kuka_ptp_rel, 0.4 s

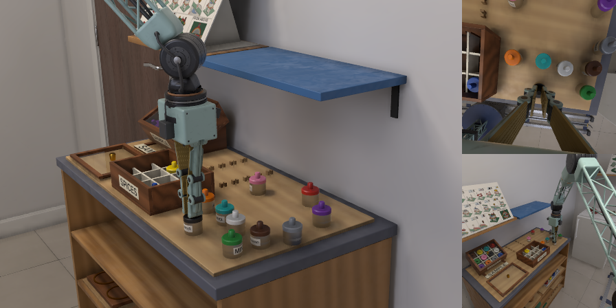R joints 41 50 89 0 41 -42, 682 -571 898, 0 0 -100, 1 -100 0, 12. Torso joints 152. Base. Camera 58 -1771 1480, 49 81 -33, 85 -53 -4

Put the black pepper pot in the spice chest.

PTP_REL {A1 -1.80, A2 -3.00, A3 1.46, A4 -0.16, A5 1.90, A6 1.92}
GRIP(0.0)
